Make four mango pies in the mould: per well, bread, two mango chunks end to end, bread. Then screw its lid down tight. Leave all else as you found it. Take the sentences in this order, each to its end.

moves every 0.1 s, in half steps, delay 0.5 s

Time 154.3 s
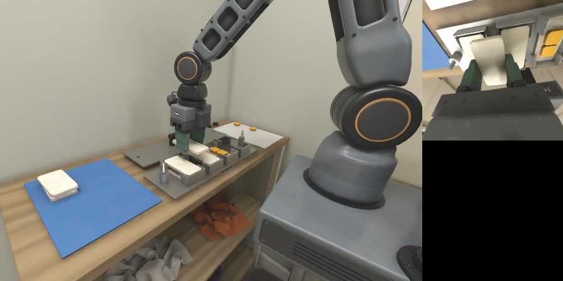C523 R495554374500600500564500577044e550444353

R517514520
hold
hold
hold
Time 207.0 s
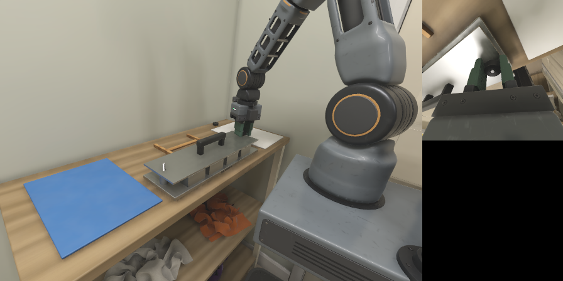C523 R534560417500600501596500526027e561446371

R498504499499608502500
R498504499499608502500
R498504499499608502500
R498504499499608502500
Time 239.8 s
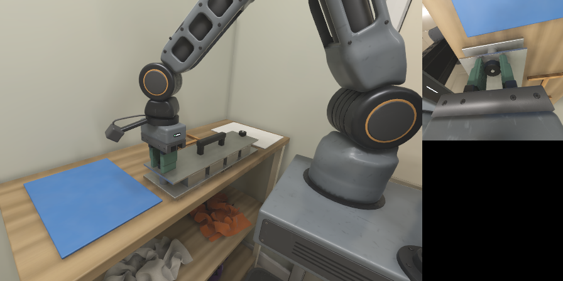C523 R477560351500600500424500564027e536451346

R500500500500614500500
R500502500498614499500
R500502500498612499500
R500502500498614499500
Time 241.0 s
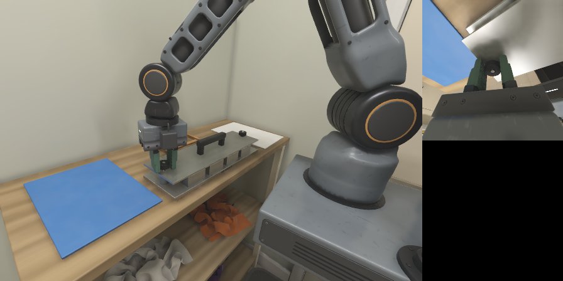C523 R477560352500600500594500533027e536451346

R498502499499610502510
R498504499499596502500
R498504499500574500500
R498504499500542500500
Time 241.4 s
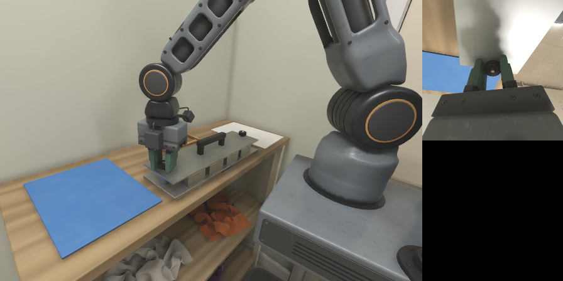C523 R477560352500600500588500453027e536451346

R498500499500516500500
R500498500
hold
hold
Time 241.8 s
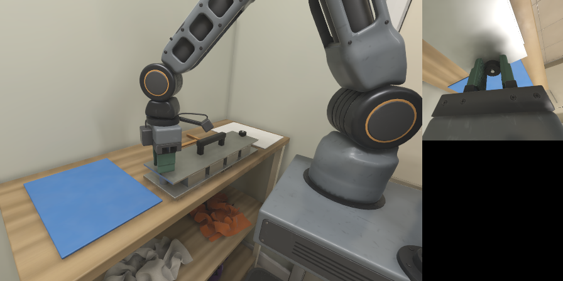C523 R477560351500600500533500406030e536451346

hold
R500500500500472500500
R500500500500440500500
R500500500500410500500
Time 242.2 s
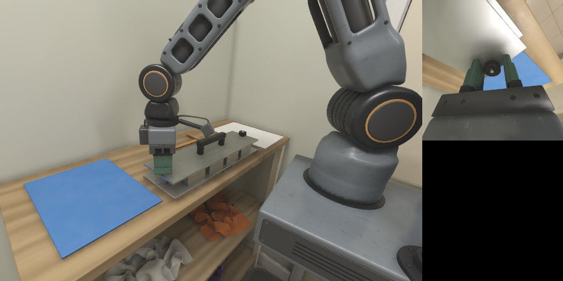C523 R477560351500600500521500402037e536451346

R500500500500392500500
R500500500500384500500
R500500500500382500500
R500500500500382500500
R500500500500382500500
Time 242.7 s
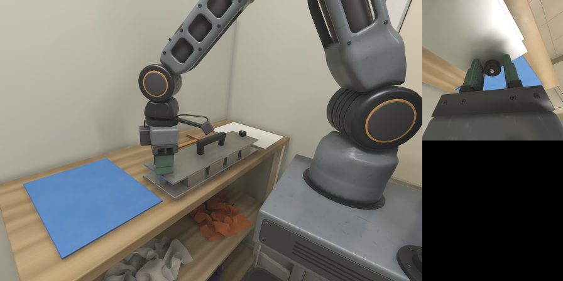C523 R477560351500600500548500412037e536451346

R500500500500382500500
R502500501500382500500
R502500501500382500500
R500500500500380500500
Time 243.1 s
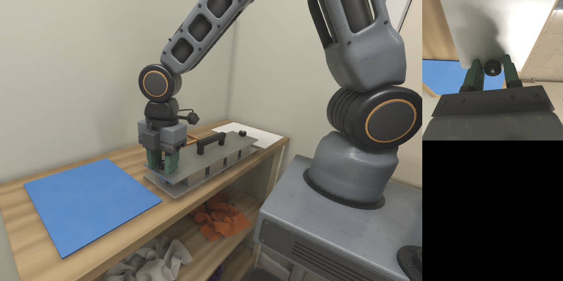C523 R477560351500600500597500477037e536451346

R500500500500380500500
R500500500500382500500
R500500500502382501500
R500500500502382501500
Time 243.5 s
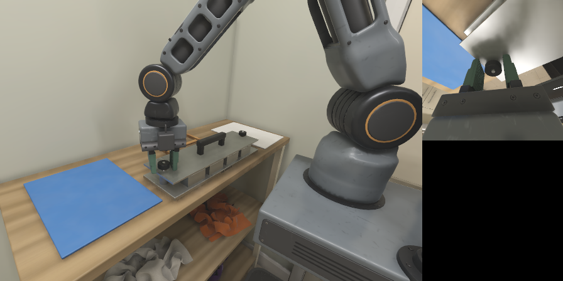C523 R477560351500600500581500558037e536451346

R500500500500382500500
R499500502500382500500
R499500502500382500500
R500498500500382500500
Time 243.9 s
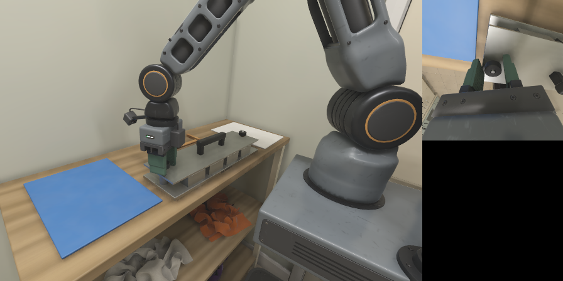C523 R477560351500600500508500600037e536451346

R500498500500382500500
R500500500502382501500
R500500500502382501500
R500500500500380500500
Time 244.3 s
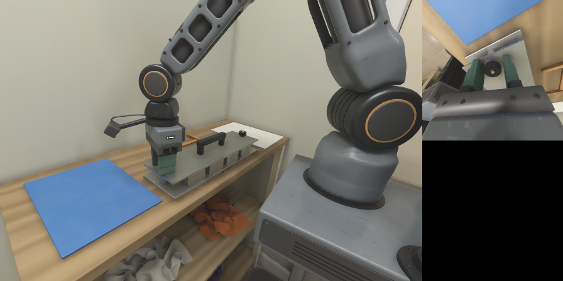C523 R477561351500600500430500572037e536451346

R500500500500380500500
R500500500500384500480
R500500500500402500500
R500500500500424500500
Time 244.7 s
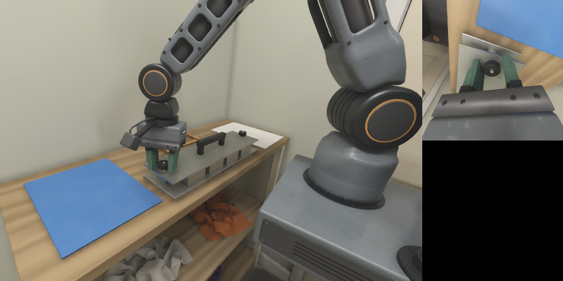C523 R477560351500600500400500494037e536451346

R500500500500456500500
hold
hold
hold
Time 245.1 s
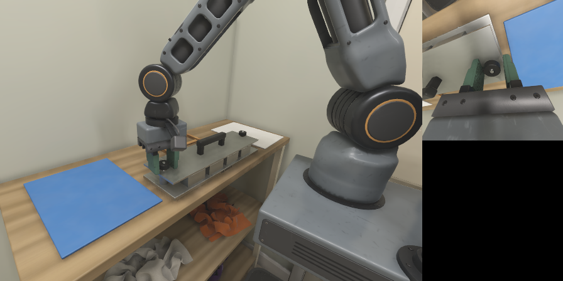C523 R477560351500600500438500422037e536451346

hold
hold
R500500500499526502500
R500500500500556500500
